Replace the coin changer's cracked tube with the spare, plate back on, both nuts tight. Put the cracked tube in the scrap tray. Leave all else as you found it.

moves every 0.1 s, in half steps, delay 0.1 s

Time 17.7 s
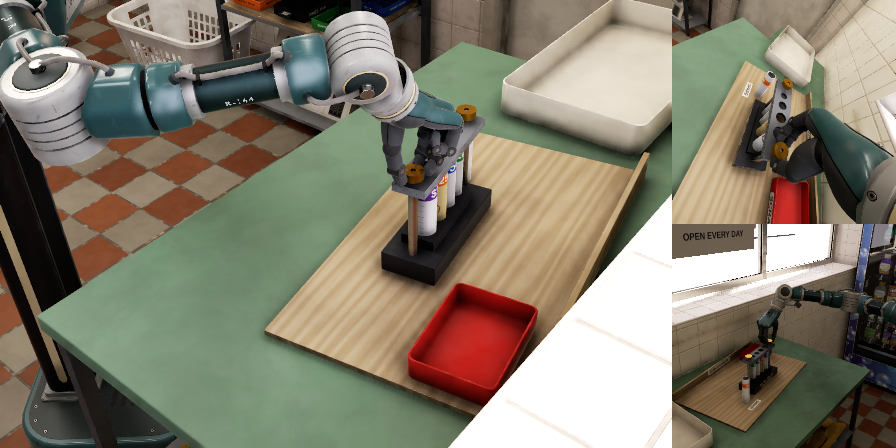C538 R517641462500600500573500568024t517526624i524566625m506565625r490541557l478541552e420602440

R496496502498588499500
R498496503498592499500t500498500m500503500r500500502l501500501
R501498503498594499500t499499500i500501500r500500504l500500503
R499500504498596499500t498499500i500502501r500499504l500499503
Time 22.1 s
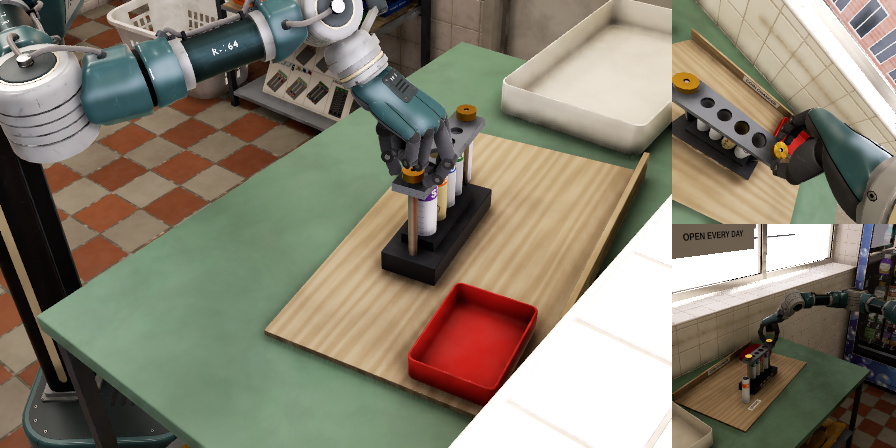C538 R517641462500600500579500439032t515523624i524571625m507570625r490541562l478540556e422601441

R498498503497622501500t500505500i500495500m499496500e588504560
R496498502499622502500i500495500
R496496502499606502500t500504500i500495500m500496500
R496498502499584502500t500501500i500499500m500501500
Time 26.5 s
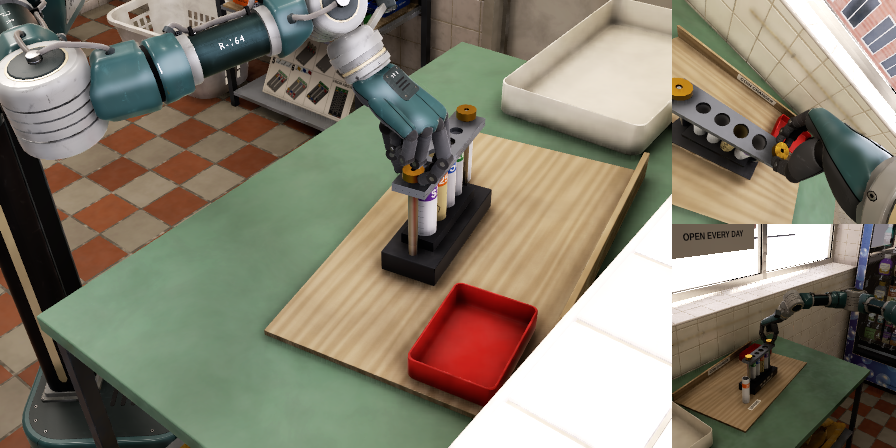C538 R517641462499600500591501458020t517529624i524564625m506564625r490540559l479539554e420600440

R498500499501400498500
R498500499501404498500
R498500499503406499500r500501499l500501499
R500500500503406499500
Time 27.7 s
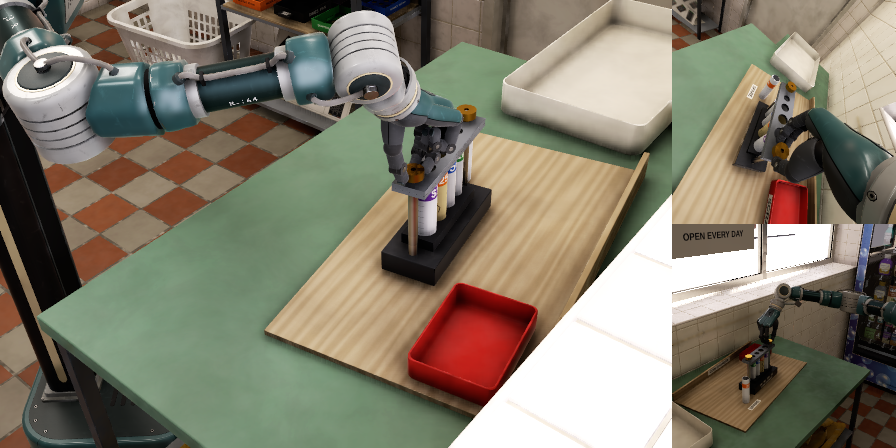C538 R516641462500600500565500576020t516528624i524563625m507564625r489543556l478541551e422602442

Rt498509497i500497499m500496498
R500500500500504500500t500502500i500499500m500499500
R500500500500514500500t500499500i500501500m500501500e492490495
R499500502500534500500t500499500i500502500m500502500
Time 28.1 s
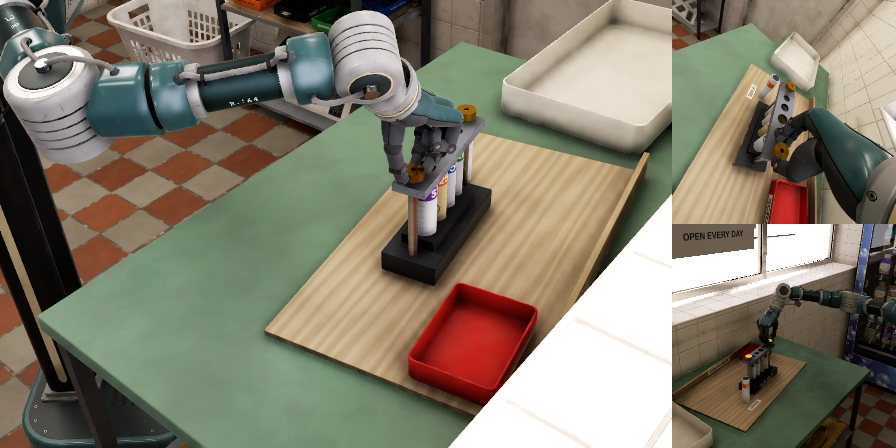C538 R517641462500600500568500573023t516527624i524564625m507565625r489543556l478541551e422602441

R499500502498558499500t500499500i500502500m500502500
R498500503498576499500t500498500i500503500m500503500
R498496503498588499500t500497500
R498496503498592499500t500498500i500502500m500503500r500500501l500500501
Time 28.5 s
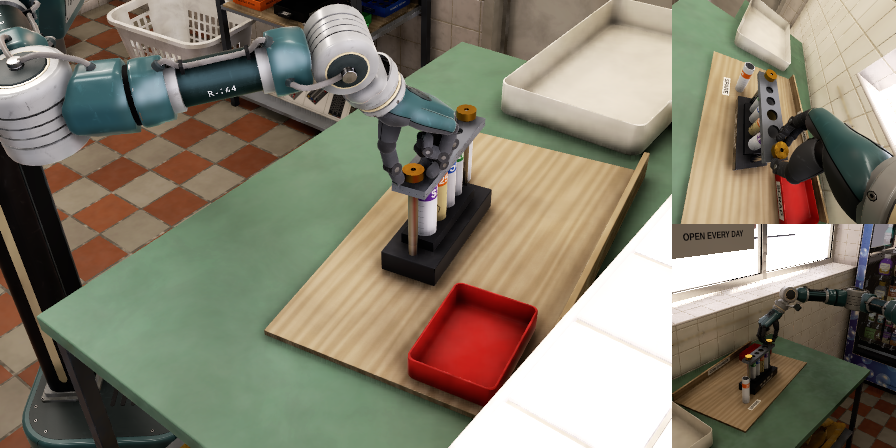C538 R517641462499600500594501534028t516524624i524567625m507568625r489543556l478541551e415599437

R498496503498594499500t499499500i500502500r500500503
R498500503500596500500i500502500m500502500r500499503l501498505
R499498502498604499500i500502500r500498506l501499503e532514516
R499498502498612499500l501498504
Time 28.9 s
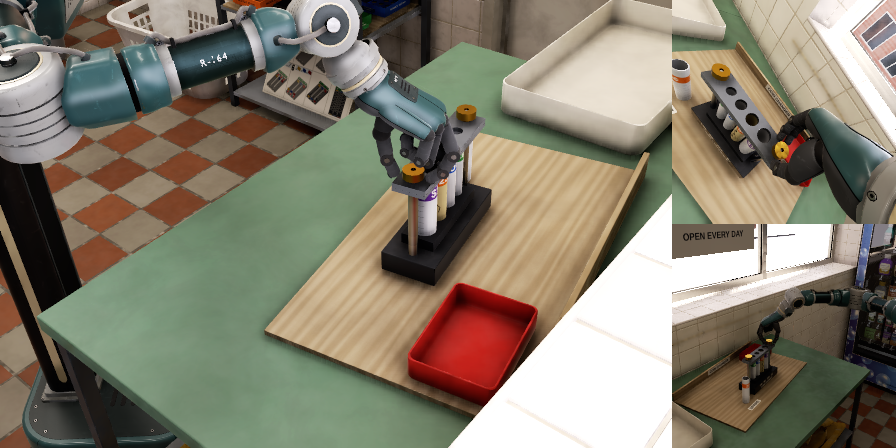C538 R517641462499600500597501478031t515523624i524570625m507571625r490542559l478540554e415599437

R499498502498618499500r500500503l501498503
R499498504498620499500t500502500i500498500m500498500r500500504l500499504e581504551
R498498503497622501500t500504500i500496500m500495500
R498496503497620501500t500504500i500496500
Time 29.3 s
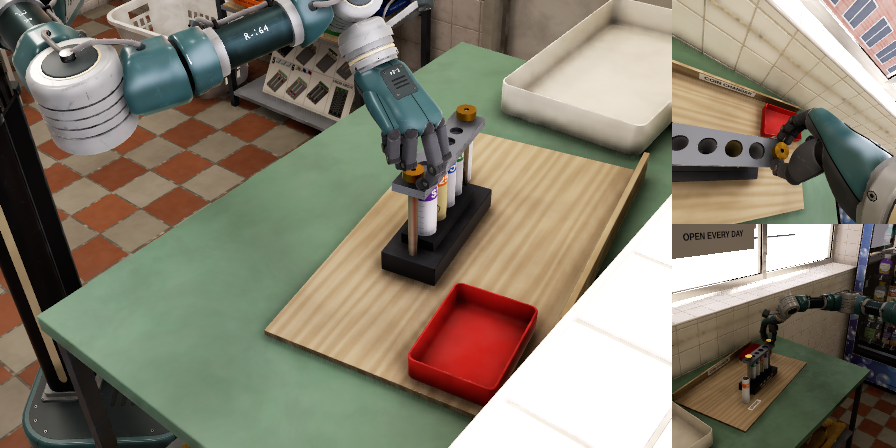C538 R517641462501600501552500414030t515524624i524569625m507570625r490541565l478538559e427601444

R496498502499600502500t500504500i500496500m500495500e574502565
R496498502499572502500t500504500i500496500
R494498501499518502500t500502500i499500500m499498500
R496500502501464503500t501507498i499498499m499497498r500500498l501501498
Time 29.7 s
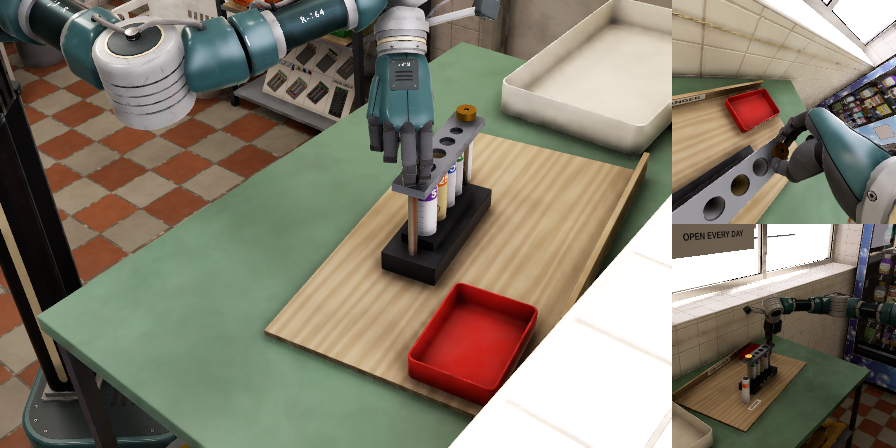C538 R517641462501600500495500400023t515528624i524565625m506566626r490541566l478539560e441602456

R494500501502418501500t502511497i499496499m500495498r500500497l501501497e446492448
R497500501502394501500t501510497r500500497
R497500501502382501500t500511497i500495499m500495498r500500497l501500497
R499500502502378501500t499513496m500495498r500500497
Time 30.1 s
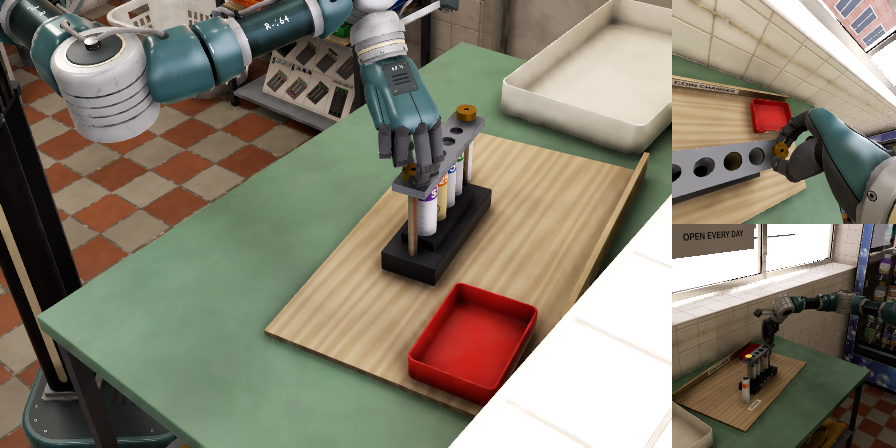C538 R517641462500600500548500412021t517529624i523564625m506565625r490541563l479539557e432600448

R499500502503380499500t499514496i499494498m500494498r500500497l501501498e418492451
R499500502503382499500r500500497l500500498
R499500502503392499500t498514496l500500498
R499500502501400498500r500501497l500500498
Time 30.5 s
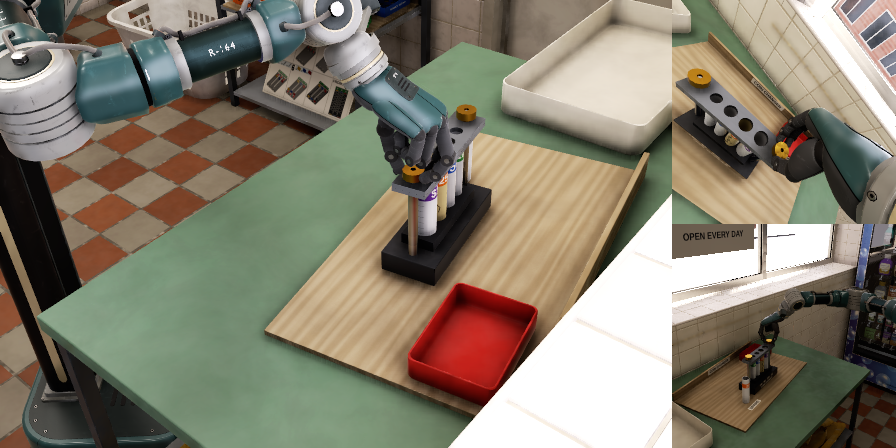C538 R517641462499600500597501475020t517529624i524564625m506565625r490540560l479540554e417599439

R499500502503404499500
R500500500503406499500
R499500502503406499500t499513496i499495498m500495498r500501499l500501499
R499498502503414499500t500506498i500498499m500498499
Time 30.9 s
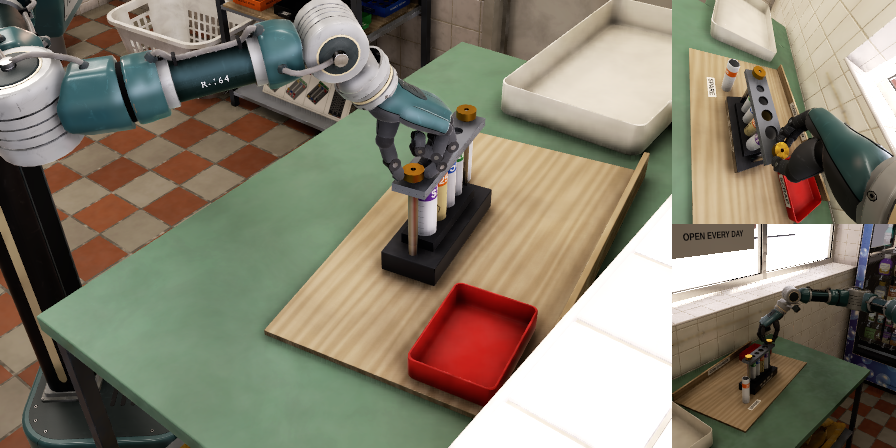C538 R517641462499600499592501539020t516529624i523564625m506564625r490541557l479540552e415600437

R501500503503424499500t500499500i500500501m500501500r500500501l500500501e547504524
R501500503503466499500i500501500r500499501l500499501
R499498502501518498500t499499500i500502500m500502500
R496496502500562500500t499499500i500503500m500503500
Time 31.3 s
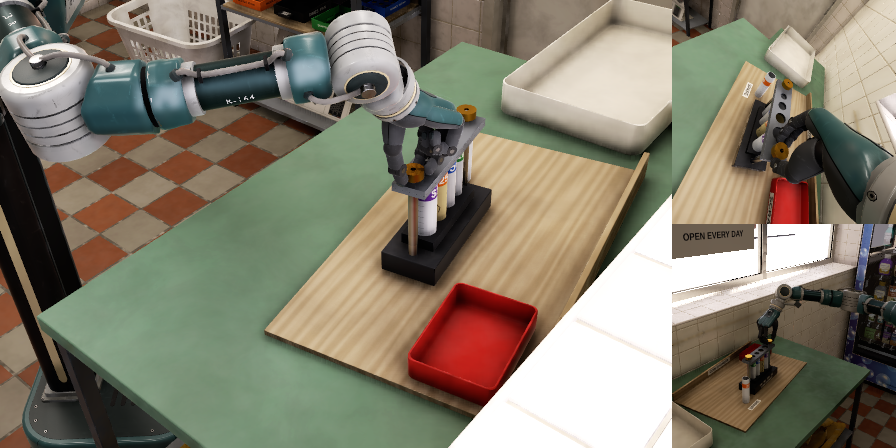C538 R517641462500600500572500570024t517526624i524565625m506565625r490541558l478540552e421601441

R496498502498582499500t499498500i500503500m500504500
R498498503498592499500
R499498504498594499500i500502500r500500502l501500502
R499498504500594500500r500500503
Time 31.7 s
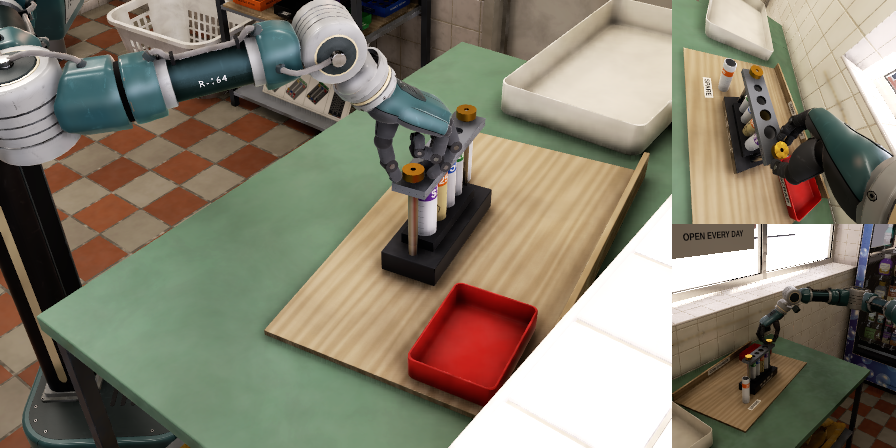C538 R517641462500600500599500513030t516524624i524568625m506570625r490541559l478540553e414599437

R499498502500598500500t499499500i500502500m500501500r500500504l500500504e519512510
R499498502498606499500r500500504
R499498502498614499500l500500503
R499498504498620499500r500500502e579502544
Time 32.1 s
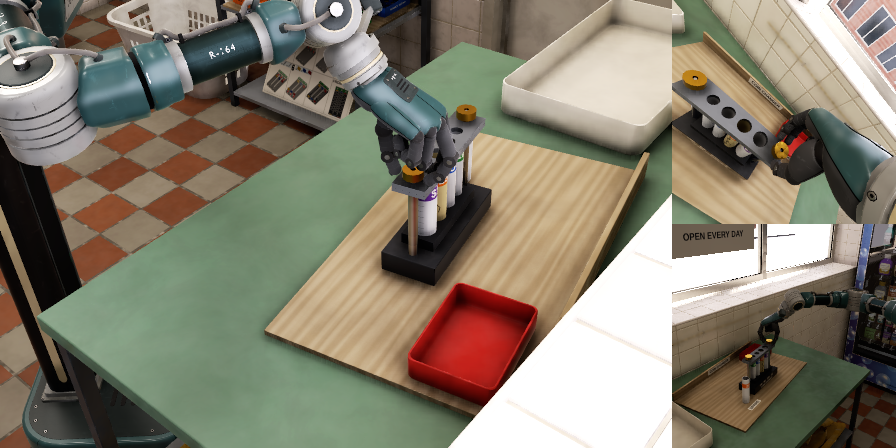C538 R517641462500600501584500445032t515523624i524570625m506570625r490541563l478540557e420601440

R498496503497622501500t500505501i500497501m500496501r500499503l501499503
R497496501497622501500t500505501
R496496502499612502500t500505500i500496500m500496500e581506570
R496500502499594502500i500499500m500499500
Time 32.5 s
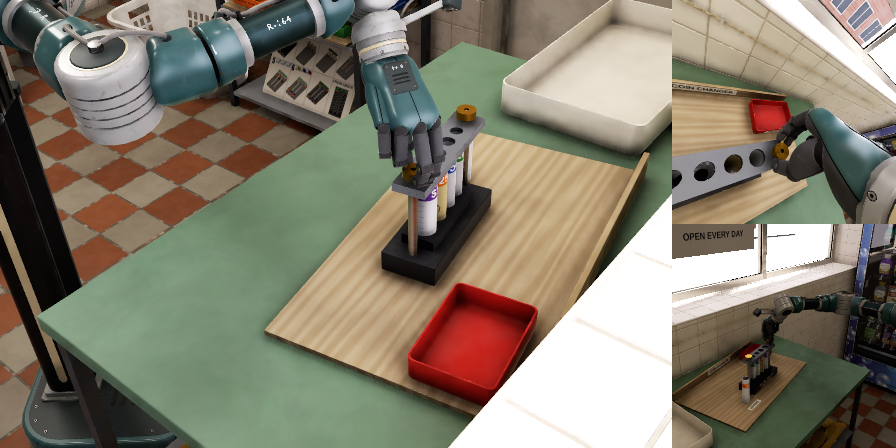C538 R517641462501600500526500403025t515527625i524568626m506567626r490540566l479539560e433601449

R496498502499554502500t501508498i500497499m500497499r500500499l500501499e540494538
R496502502499498502500t502513496i499495498m500494497r500500497l500500497
R496498499499444502500i499494498l501500497
R496498499502406501500r500500497l501500497
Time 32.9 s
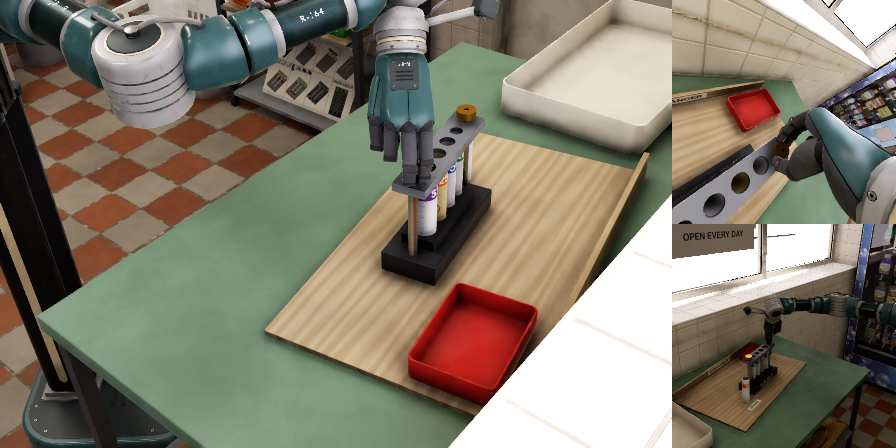C538 R517641462500600500503500400021t515530624i523565625m506566625r490540564l479539558e441601456

R497498501502388501500t500513496m500494498r500500497l501501497
R498498499502380501500t499515496i499494499r500500497e415488437
R500498500503378499500t499517495i499493499m500493498r500500497l500500498
R499498502503380499500r500500497l500500498
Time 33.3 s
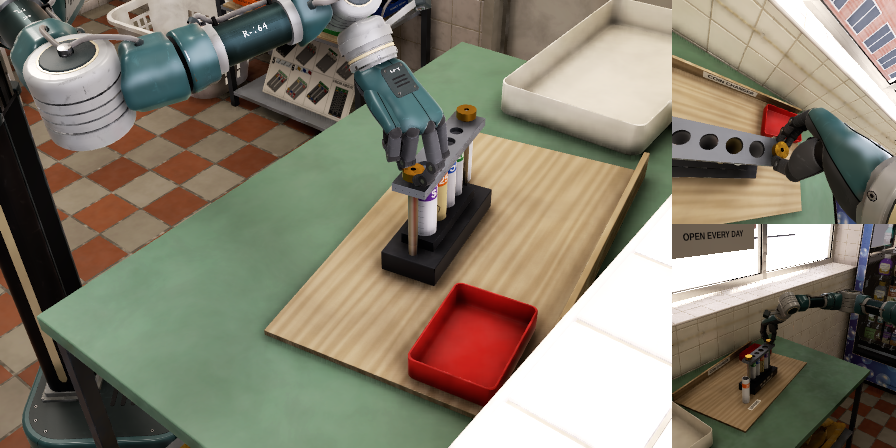C538 R517641462499600500578501437020t516529624i523565625m506565624r491540560l479540554e423599441

R499500502501386498500l500500498
R500500500501394498500t499517495r499501498l500501498
R500500500503400499500
R500500500503404499500
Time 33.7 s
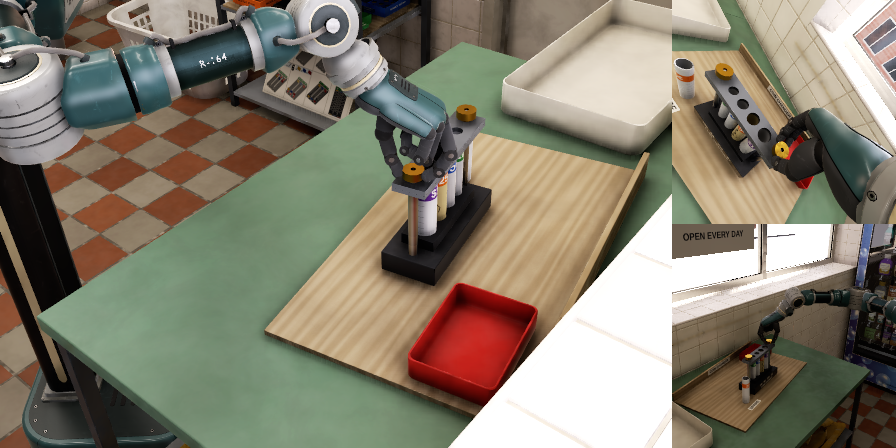C538 R516641462499600499600501498020t516529624i523564625m506565624r490540558l479540552e415599437

R499500502503406499500t498517495r500501499l500501499
R501498503503408499500e532506516
R501500503503416499500
R501498503503432499500r500502499
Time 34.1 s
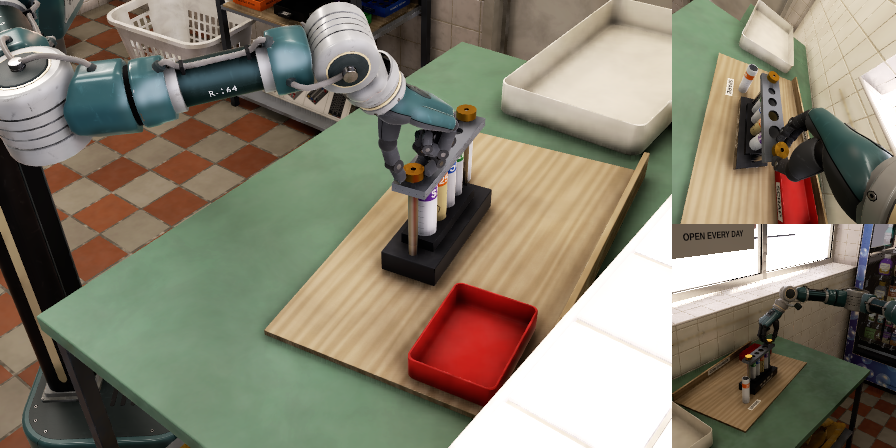C538 R516641462499600500582501557020t516529624i523564625m506565624r490541557l478541551e417600438

R499498504501460498500
R499498504501484498500
hold
hold
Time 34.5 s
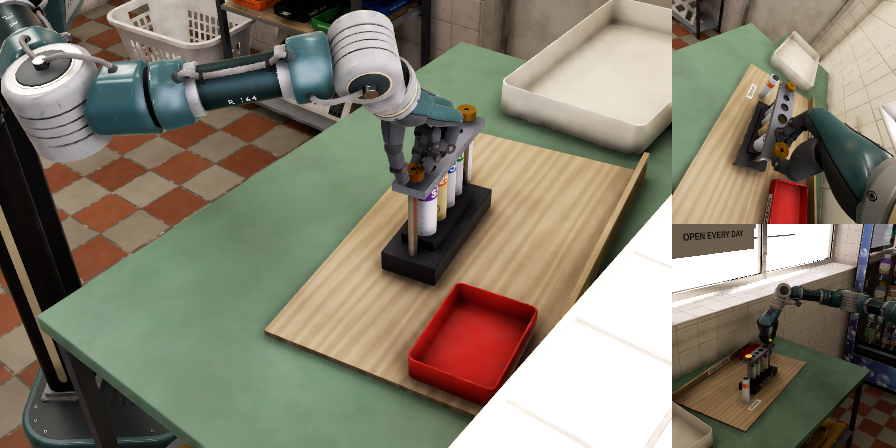C538 R516641462500600500566500575020t516529624i523564625m507565625r490543556l478541551e422601441

Rt499512497i500496499m500496499
R501500503500506500500t500504499i500499500m500499500
R501500503500528500500t500499500i500501500m500501500
R501500503500552500500t500499500i500502500
R499500502498572499500t500499500i500502500m500502500
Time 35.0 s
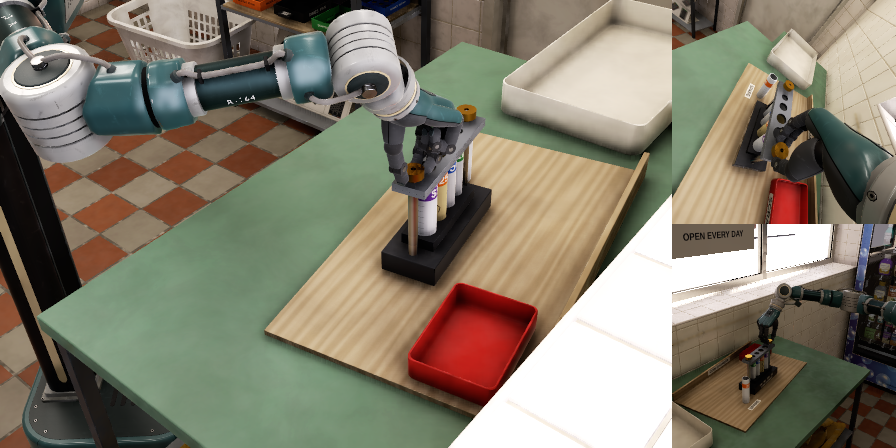C538 R517641462500600500574500567024t515527625i524565625m507565625r490543556l478541551e419601440

R498498503498584499500t500499500i500503500m500503500
R497498505498592499500t500497500i500504500m500504500
R498496503498594499500m500502500
R499498502498594499500m500501500r500499502l500499501
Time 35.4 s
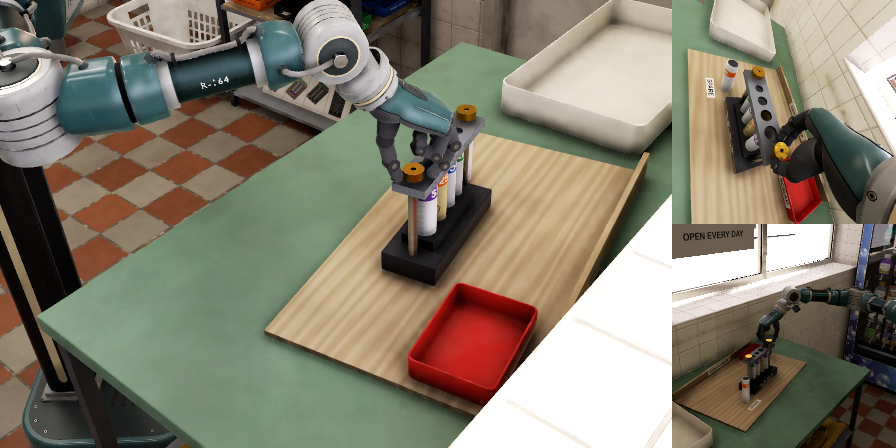C538 R517641462500600500597501523028t515525625i524568625m507568625r490543556l478541551e414600437

R501498503498600499500m500501500r500499504l500499503
R501498503498610499500r500499503l500499503
R499496502498618499500i500501500r500499506l501499505
R498498503498620499500t500503499i500499500r500499507l501499506e581504548
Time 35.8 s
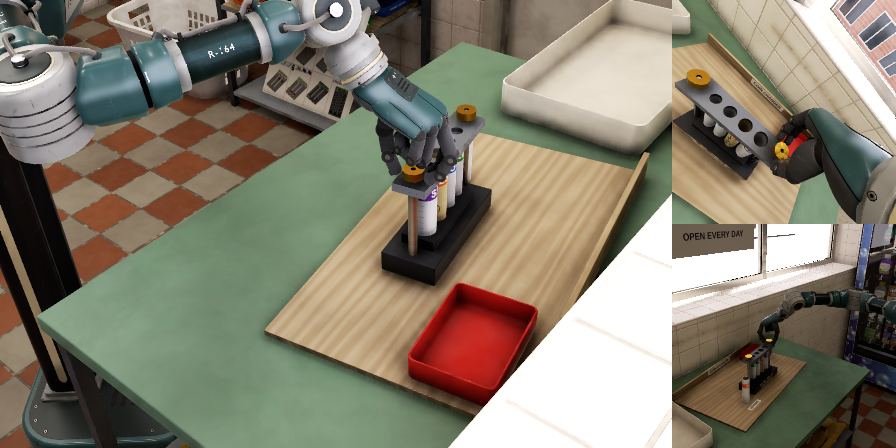C538 R517641462500600500590500456032t515523625i524570625m507570625r490542559l478540554e419600439

R498498503498622499500t500506499i500495500m500496500
R497496501497622501500t500505500
R496496502499606502500i500495500m500496500
R495498504499584502500t501500500i499500500m500501500e558502557
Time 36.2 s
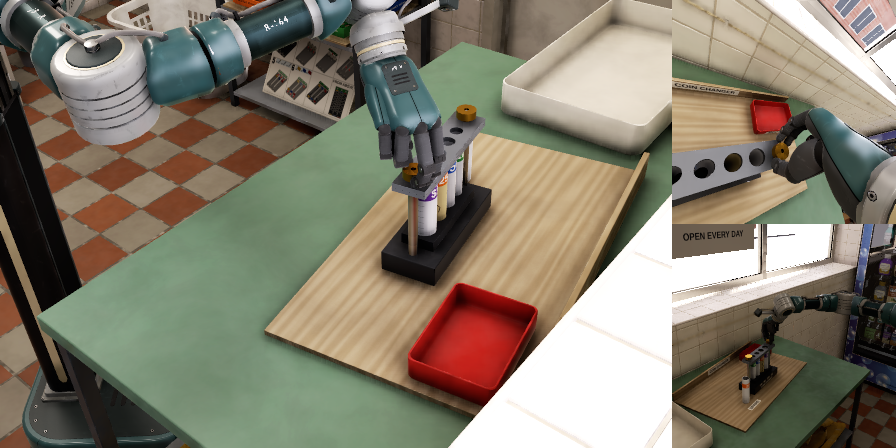C538 R517641462501600500529500404025t515527624i524566625m507567625r490541566l479539559e434601450

R496500502501534503500t501504499i500499500m500499500r500500499
R496500502501480503500t501511497i499496498m499495498r500500497l500500497
R494500501502430501500t501516495i499492497m499492497
R496500499500400500500i499493498r500500497l501500497e427492436
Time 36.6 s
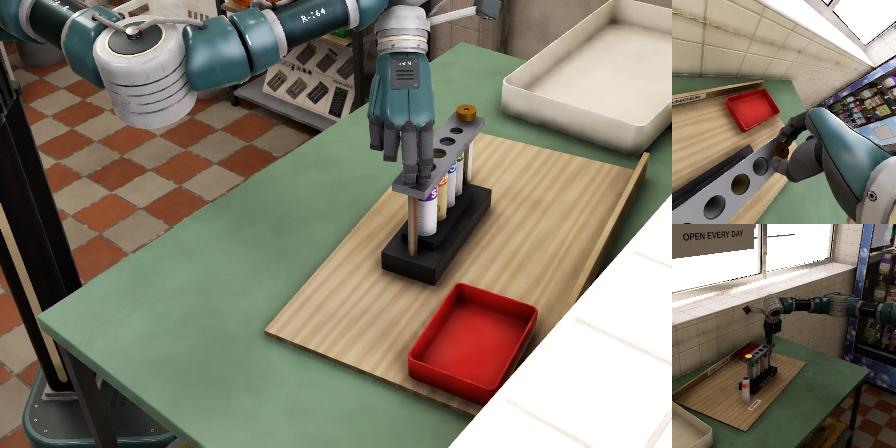C538 R517641462500600500507500400021t516529624i523565625m506566625r490541564l479539558e437601453

R497500501500384500500i499492499m500493498r500500497l501501498
R497500501502378501500r500500497l501501498
R497500501502378501500t499515496i499493498r500500497l500500498
R497500501503380499500r500500497l500500498
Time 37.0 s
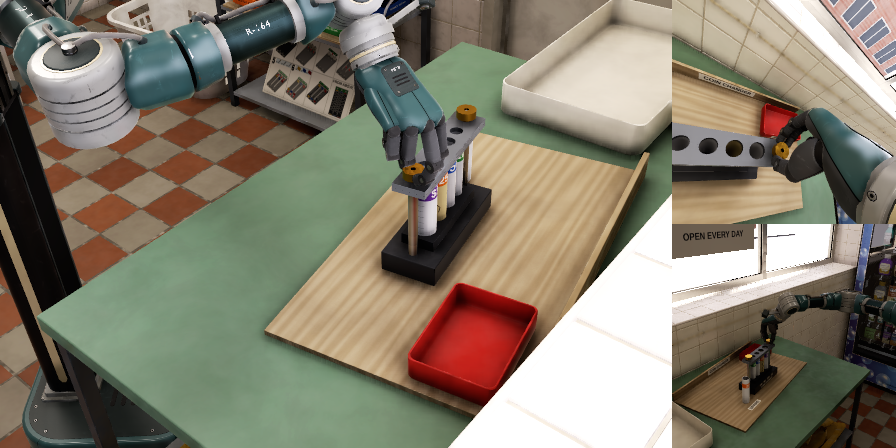C538 R517641462499600500568500427020t517529624i523564625m506565624r490541561l479540555e425600443

R498500499503388499500e445490471
R498500499503398499500r500501498l500501498
R498500499501404498500
R500500500501406498500
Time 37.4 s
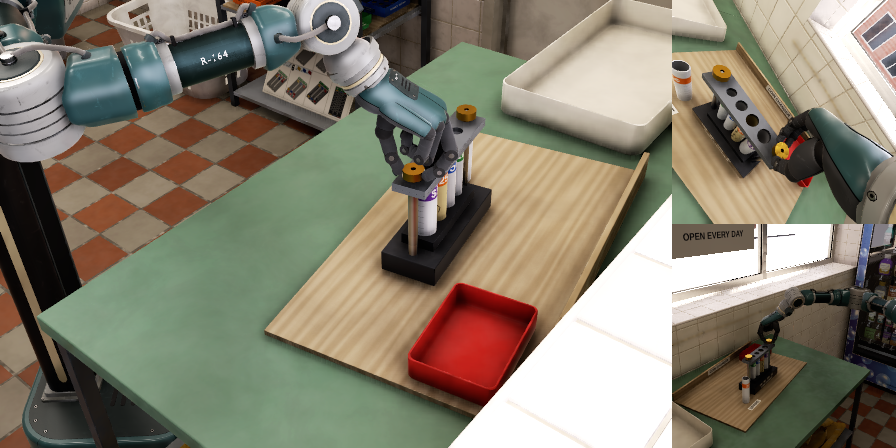C538 R517640463499600500600501495020t516529624i523564625m506565624r490541558l479540553e415599437

R500500500503406499500t498515495r499501499l500501499
R500500500503410499500t499509498i500496499m500497499r500501499
R500500500503420499500t500501500i500499500m500499500r500499500l500500501
R499500502501450498500t500499500i500501500m500501500r500499501l500499501
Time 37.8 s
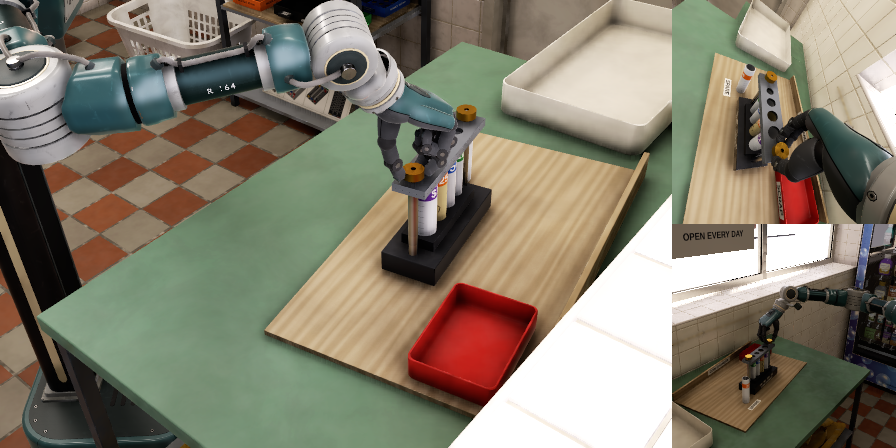C538 R516640462499600500584501555020t517529624i523564625m506565624r490542557l478542551e418600439

R499500502501502498500t499499500i500502500m500502500
R499500502500550500500t499499500i500502500m500503500
R496498502498578499500t499499500i500503500m500503500
R498496503498588499500t499498499i500503500e466482482
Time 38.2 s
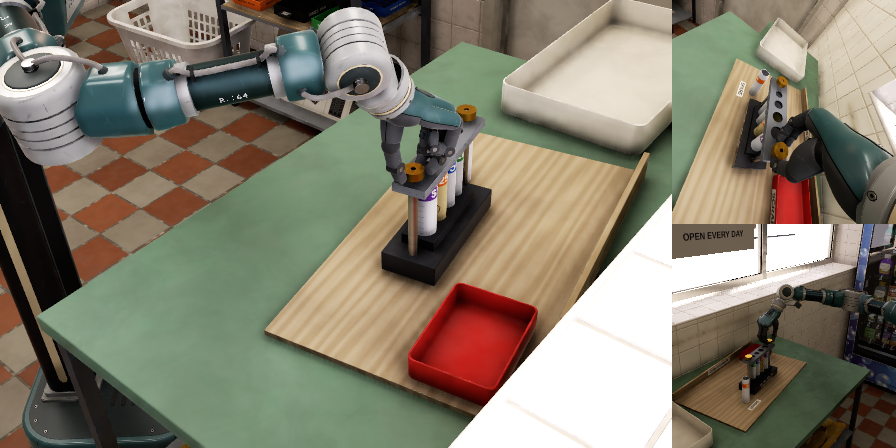C538 R517641462500600500580500559025t517526624i524566625m506567624r490541558l478541552e418601439

R498496503498592499500
R501498503500594500500t499498500i500502500m500501500r500500502l500500502
R499500504498598499500l500500503e516512508
R501498503498604499500m500501501r500499505l500499503
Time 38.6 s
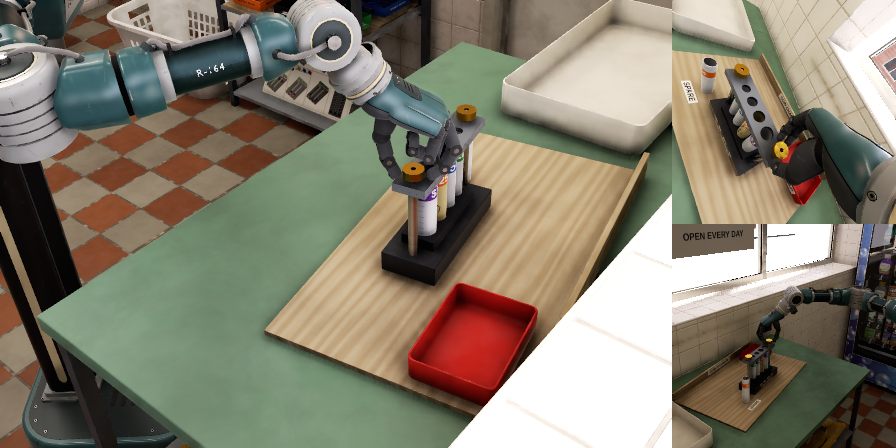C538 R517641462499600500600501502030t516524624i524569625m506569624r490541558l478541553e414598437

R499496502498612499500i500501500l500500502
R499496502498618499500m500501500r500500504l501498503
R498498503498622499500t499503500i500498500m500497500r500500504l501499504e583500552
R498498503497622501500t499505500i500496500m500495500
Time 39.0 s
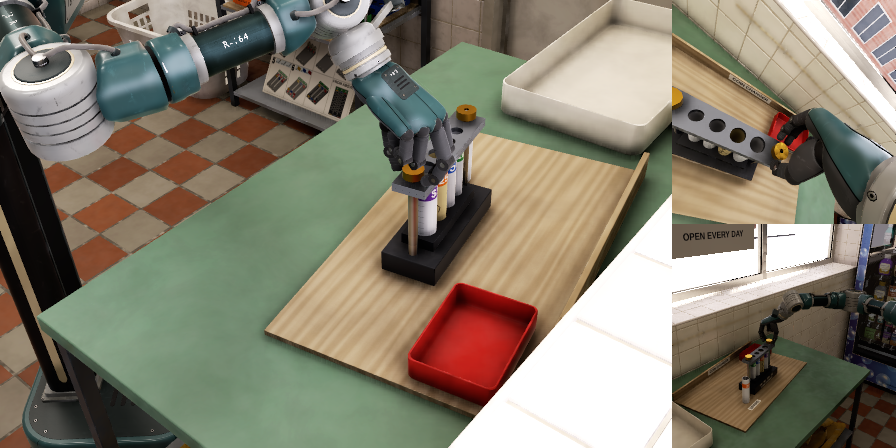C538 R517641462500600501575500434032t516523624i524570625m506570625r490540563l478540556e423601442

R496496502497618501500
R495498504499600502500t500499500i500496500m500496500
R496498502499570502500t500501500i500501500m500499500e547500548
R496498502501514503500t501508498i500498499m500496498r500500498l500500499
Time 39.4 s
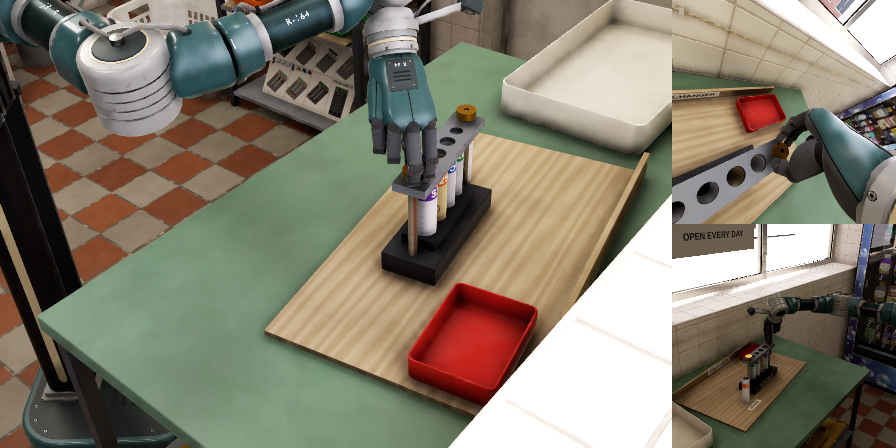C538 R517641462501600500506500400024t515527624i524566625m506566626r490540566l479539559e439602454

R496498502501460503500t502514496i499495498m500494497r500500497l501500497
R494500501502414501500t501510497i499496499r500500497
R497500501500392500500t499507498i500498500m500495498r500500497l501501497e426488435
R497498501502380501500t499508498i500497500m500495498r500500497
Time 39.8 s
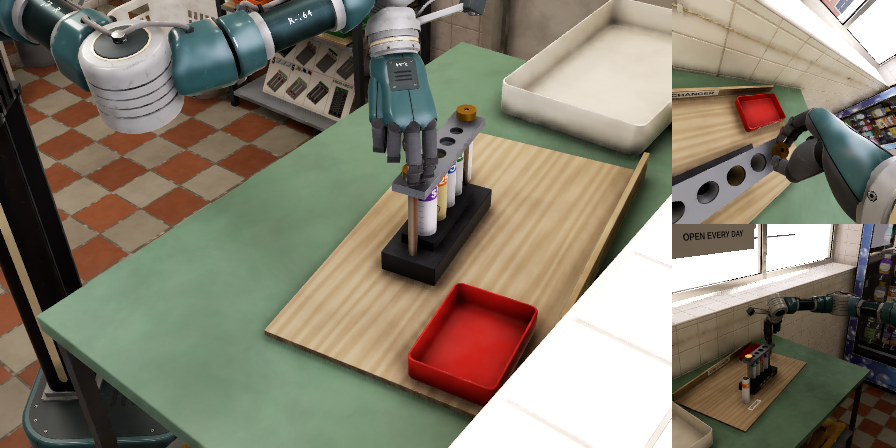C538 R517641462500600500522500402021t516529624i523565624m506565625r490540564l479539557e436601452

R497500501502378501500t499511497m500495498r500500497l500500498
R497500501503380499500t499513497i499496499m500494498r500500497l500500498
R497500501503384499500t499514496i499495498m500493498l500500498
R500500500503392499500t498514496r500501497l500501498
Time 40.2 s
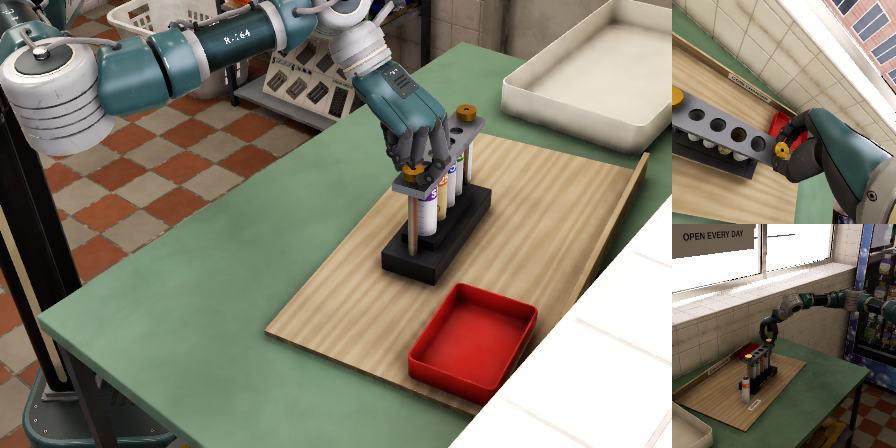C538 R517641462499600500586501449020t517529624i524564625m506565624r490540560l479540554e420599440

R500500500503400499500t498514496i499493498m500492497l500501498
R500500500501404498500i499494499
R500500500501406498500t498515496m500492498r499501499l500501499e511502505
R499498502503406499500
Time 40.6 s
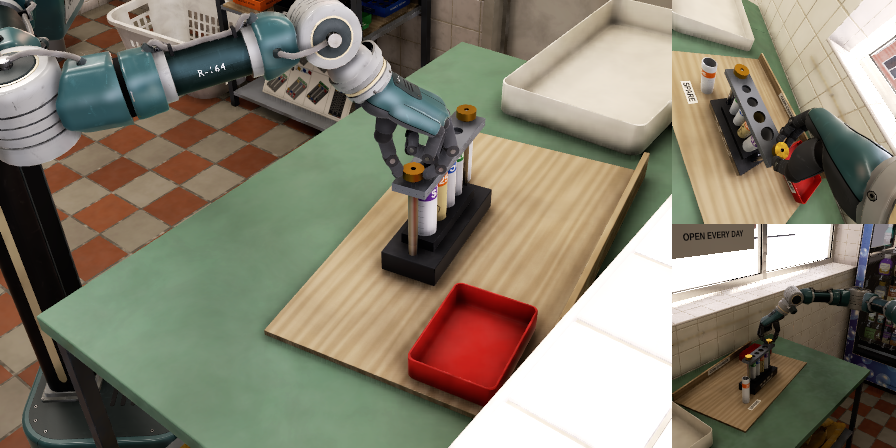C538 R516640462499600499599501517020t516529624i523564624m506564624r491541557l479541552e414600437

R499498502503414499500
R501500503503424499500r500502499
R501500503503450499500
hold
